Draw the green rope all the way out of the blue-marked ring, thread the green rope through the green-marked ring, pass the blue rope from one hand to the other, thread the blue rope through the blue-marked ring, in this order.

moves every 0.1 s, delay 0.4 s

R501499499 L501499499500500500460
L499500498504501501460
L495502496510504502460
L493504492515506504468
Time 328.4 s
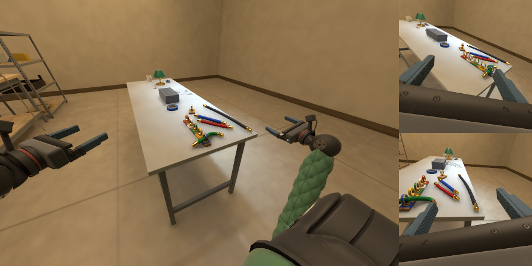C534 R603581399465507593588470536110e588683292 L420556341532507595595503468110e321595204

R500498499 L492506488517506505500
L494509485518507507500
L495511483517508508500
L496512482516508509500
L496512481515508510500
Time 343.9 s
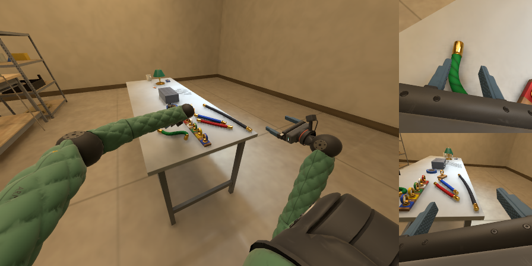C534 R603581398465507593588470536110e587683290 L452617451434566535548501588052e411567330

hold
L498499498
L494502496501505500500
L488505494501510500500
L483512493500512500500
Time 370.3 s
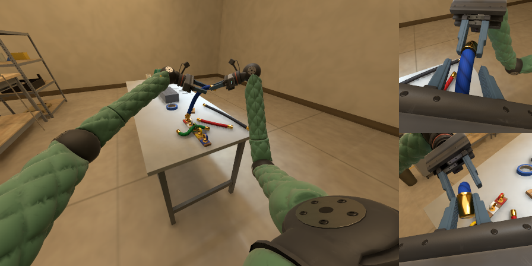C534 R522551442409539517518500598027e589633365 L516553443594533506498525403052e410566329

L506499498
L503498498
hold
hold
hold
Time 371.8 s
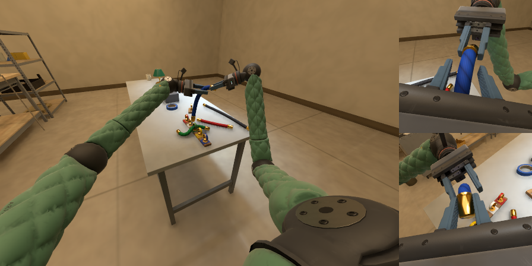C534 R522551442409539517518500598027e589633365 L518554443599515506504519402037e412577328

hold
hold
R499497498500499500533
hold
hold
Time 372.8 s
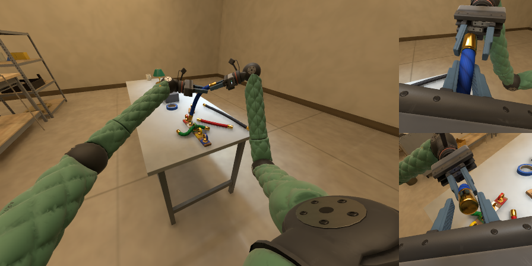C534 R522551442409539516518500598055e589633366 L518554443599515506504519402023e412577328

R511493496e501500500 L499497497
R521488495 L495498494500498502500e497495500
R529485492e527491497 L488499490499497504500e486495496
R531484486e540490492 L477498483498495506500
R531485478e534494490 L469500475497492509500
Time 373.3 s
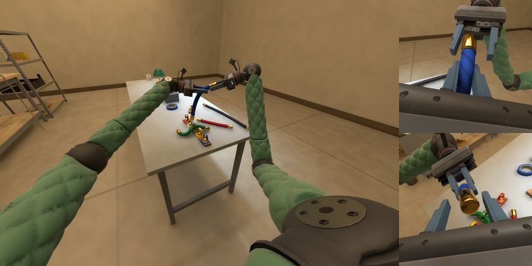C534 R522550441409539516518500598060e589633365 L518554443599515506504519402023e412577328

R526487468e537498484 L460501469496490512500
R520489460e539500480 L455503465496489513500
R517492457e529505481 L454503465495489514500
R514494460e517508484 L454504465495489513500
R510496471e520503485 L455509467495489513500
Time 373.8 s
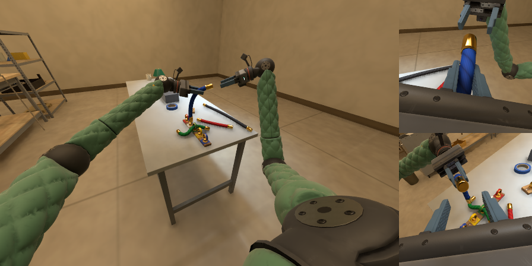C534 R536545436409539516518500598060e602629363 L509555437596523514510517402023e396575322

R506497482500500500500e525497486 L454514468494490512500
R503497491e516497492 L456518469494491511500
R501498496e505499497 L456523470494491511500
L462526474493492510500
L470530480493493510500
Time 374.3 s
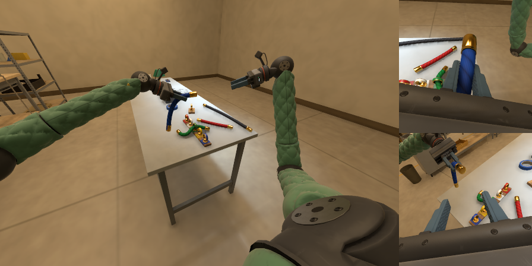C534 R545541417409539517518500598060e618630354 L486559420583546531527513405023e364558305

L481536486494494510500
L492539492494495509500
L503541498495496507500
L511542501497497505500
L516541502499498502500e515514518
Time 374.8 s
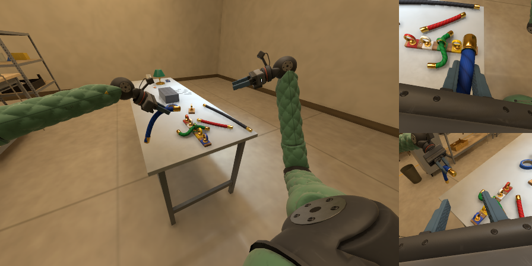C534 R546541416409539517518500598060e623629352 L465575407566566536541509409023e348545289

L520538502e514518516
Re499502502 L522536503501500499500e516522517
L523535503501500498500e515526517
L524529504502500497500
L525527504502500497500
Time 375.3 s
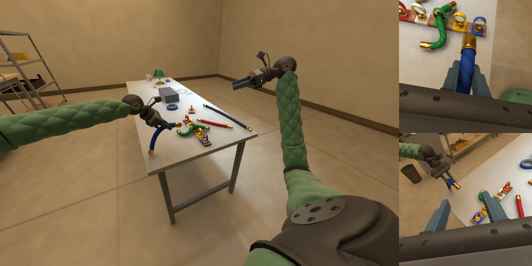C534 R546542416409539516518500598060e623629352 L467596406558573535545507411023e351548292

R499498498 L526523505502500497500
L525519505502499497500
L523517503502500497500
L519514503502500497500
L514510502
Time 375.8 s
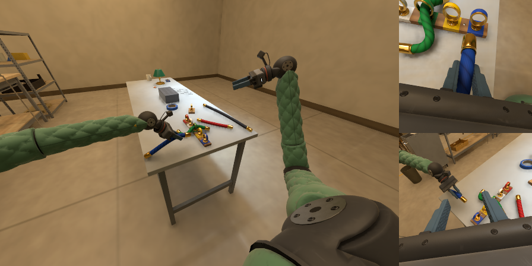C534 R546541416409539517518500598060e623628352 L480613409561570537545507411023e358558300

L508505501501499499500
L503500499501500499500
L501498498
hold
hold
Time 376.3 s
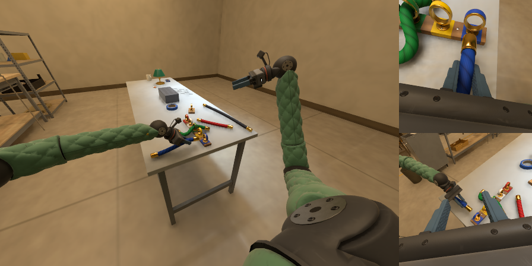C534 R546541416409539517518500598060e623628352 L491623412564567539546507411023e365565305

hold
hold
hold
L504498500502500498500
L510499502503500495500
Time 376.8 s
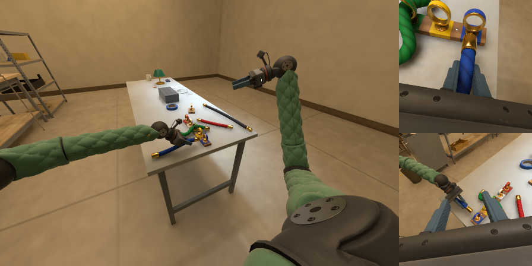C534 R546541416409539517518500598060e623628352 L492624412564566539546507411023e365566305

L516501505504500493500
L519501507504500493500e514524507
L519501507503499495500e515516509
L516500507502499497500e516512510
L515500506
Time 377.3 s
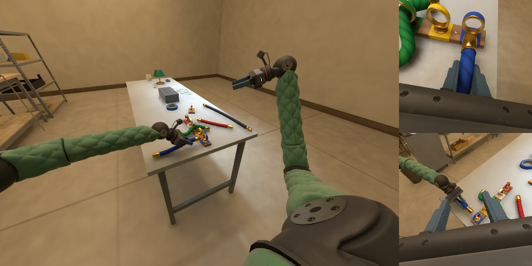C534 R546541416409539517518500598060e623628352 L494624413567563540546508411023e365569305

L514499507
L514499507500500501500
L514499506499500502500
L513499506498500503500
L512499505498500504500
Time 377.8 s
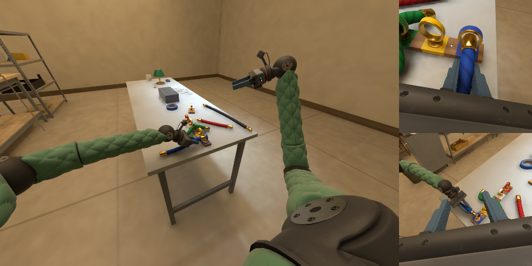C534 R546541416409539517518500598060e623628352 L503625417571556543547508412023e371574309

L509499503498500504500
L505499502498500504500
L502498500
hold
hold
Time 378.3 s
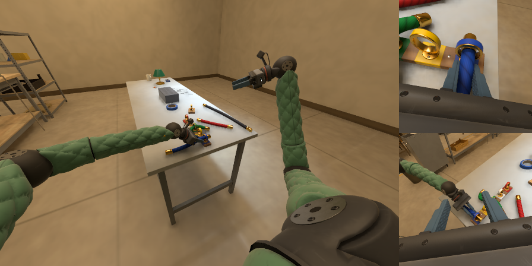C534 R546541415409539517518500598060e623628352 L510626421569560541546507412023e379572315

hold
hold
hold
hold
hold
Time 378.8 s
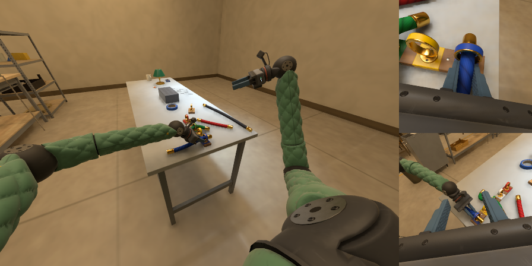C534 R545541415409539517518500598060e623628352 L512626422566563540546507412023e382570316

hold
hold
L500498499500500500529
hold
hold
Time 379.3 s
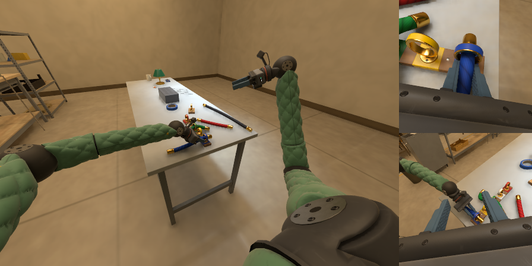C534 R546541415409539517518500598060e623628352 L512626422566563540546507412023e382570316

hold
hold
hold
L499497498
L497493497
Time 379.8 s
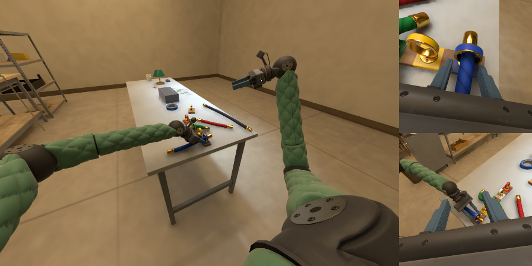C534 R545541415409539517518500598060e623628352 L512626422566563540546507411052e382570317

L492488494
L483486489499499499500
L473487484498498499500
L465491479497498499500e473499482
L463495478496498499500e473503480
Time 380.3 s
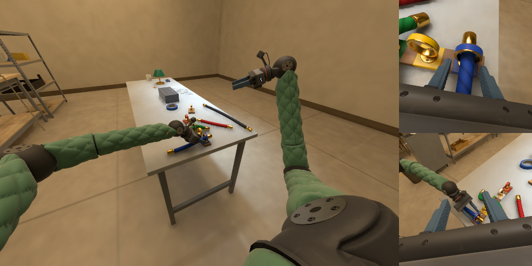C534 R545541415409539517518500598060e623628352 L511625421566563540546507411052e381569316

L470498482496499498500e479508483
L480499488
L490500493
hold
R500498498
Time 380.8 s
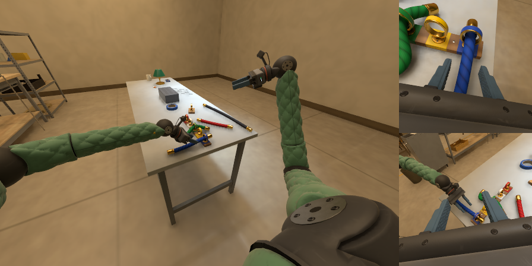C534 R546541415409539517518500598060e623628352 L497621413566564539549503413052e368566308

L500498499500499500500
hold
hold
L499499498
hold
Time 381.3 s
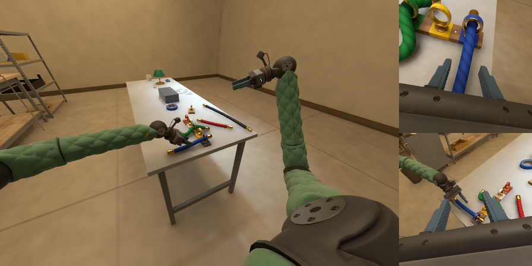C534 R546541416409539516518500598060e623629352 L492621411567564538549500413052e363566304

hold
L500499499
hold
hold
L500499499
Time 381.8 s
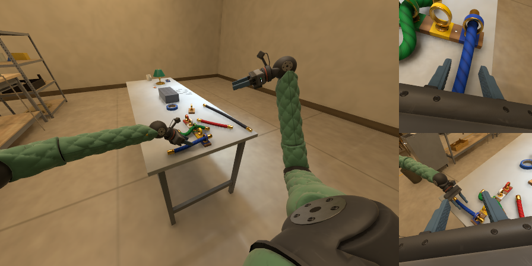C534 R546541415409539517518500598060e623629352 L492621411567564538550500413052e363566304

L503503500500501500500
L507509502500503501500
L509514503501503501500
L510516503501502501500
L508513502501501500500
L505507501
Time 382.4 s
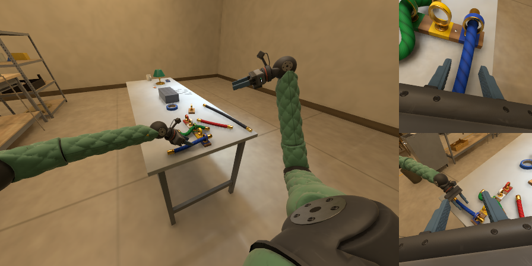C534 R546541416409539517518500598060e623629352 L493623411567564537549500413052e364567305

L502502500
hold
hold
hold
hold
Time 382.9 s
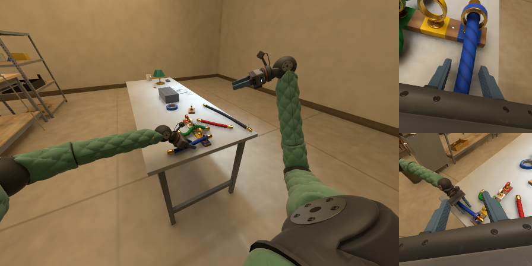C534 R546541415409539517518500598060e623629352 L496630413568564536546502411052e368573307

hold
hold
L501498499
hold
hold
L499498498
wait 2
L500498499
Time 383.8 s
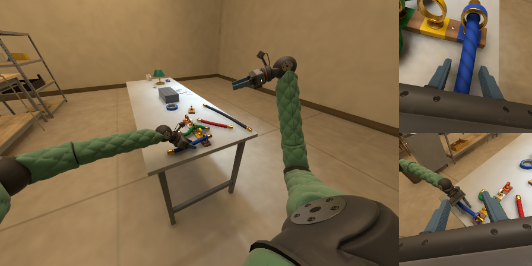C534 R546541415409539517518500598060e623629352 L497630413568564536546502411052e369573307

L500498499500500500460
L500498499500500500460
L500498499500500500460
L500498498500500500460
hold
hold
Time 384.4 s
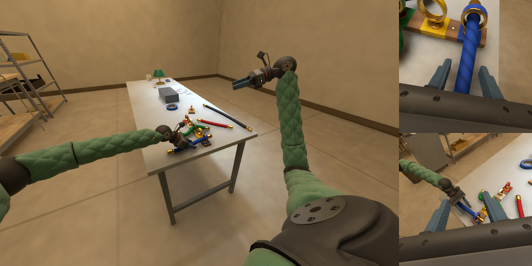C534 R546541415409539517518500598060e623629352 L497630413567564536546501411051e369573307

L501498500
L506498502
L512497505
L519496509
L522494512
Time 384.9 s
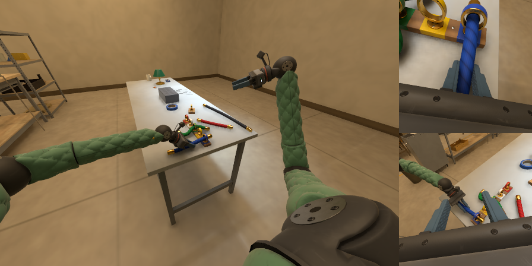C534 R546541415409539517518500598060e623629352 L497629413567564536546501411023e369573307

L523494512
L521494510
L516495507
L510495504
hold
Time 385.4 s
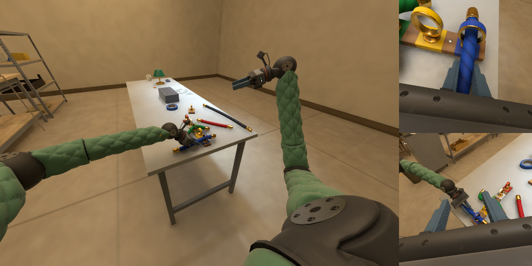C534 R546541416409539517518500598060e623629352 L505628418568564536546501411023e375573312

hold
hold
hold
L500498499501501500537
hold
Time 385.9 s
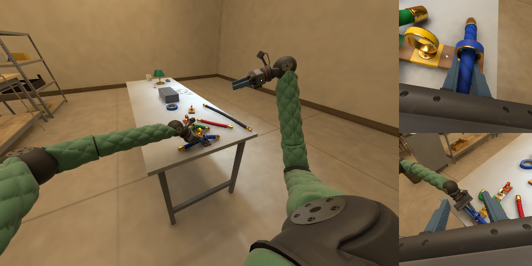C534 R546541415409539517518500598060e623628352 L511627421567565536546501411023e381572316

L500498499500500500500
hold
L499497498
L496493496
L492485494
L487474492e491489496
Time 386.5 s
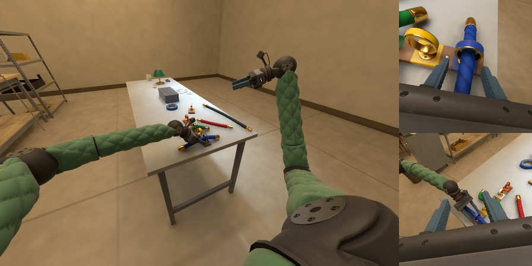C534 R546541415409539517518500598060e623628352 L511627421568565536545502411060e382572316

L484463490
L484453490
L485448490
L486446491
L486448492
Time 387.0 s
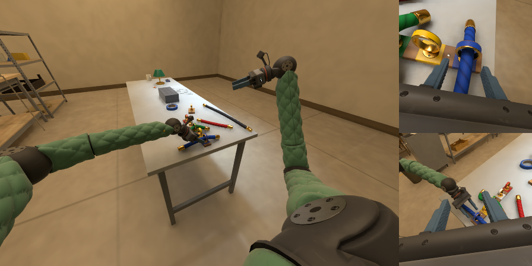C534 R546541415409539517518500598060e623628352 L508622419567565536546502411060e378568314

L490462493
L494475495
L498488498
L500495499
hold
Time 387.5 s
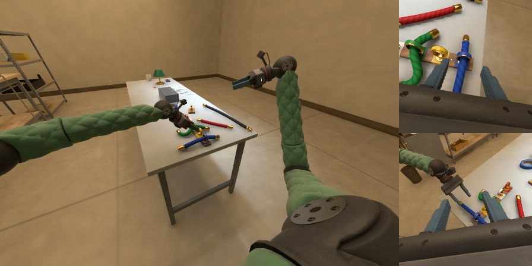C534 R546541415409539517518500598060e623628352 L500596415567565536546502411060e370554309

hold
hold
hold
hold
hold
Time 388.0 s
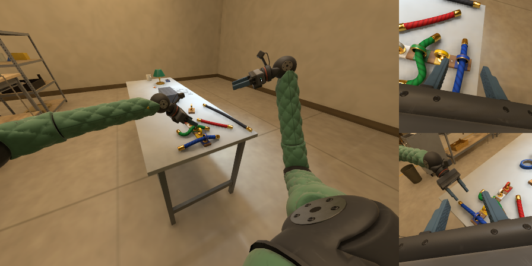C534 R546541416409539516518500598060e623628352 L498590414567565536546502411060e368551308

hold
hold
hold
hold
hold
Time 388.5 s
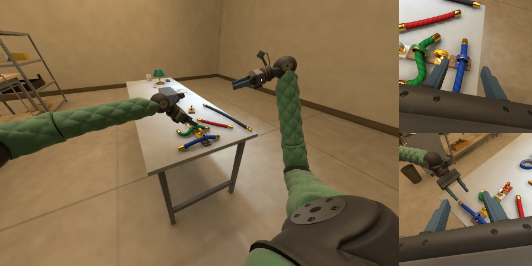C534 R546541415409539517518500598060e623628352 L498590414567565536546502411060e368552308

done
